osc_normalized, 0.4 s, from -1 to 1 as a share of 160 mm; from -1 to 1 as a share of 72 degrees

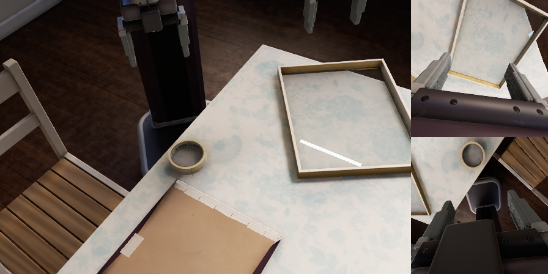R 478 -25 293, 0 0 -100, 0 -100 0, 94. L 436 354 261, 0 0 -100, 0 100 0, 94. Camera 1122 -16 755, -66 6 -75, 19 98 -9

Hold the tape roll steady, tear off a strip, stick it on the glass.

[0.001, -0.007, -0.037, 0.024, -0.026, 0.000, 0.03, 0.097, -0.088, -0.021, 0.001, -0.005, -0.049, -0.15]
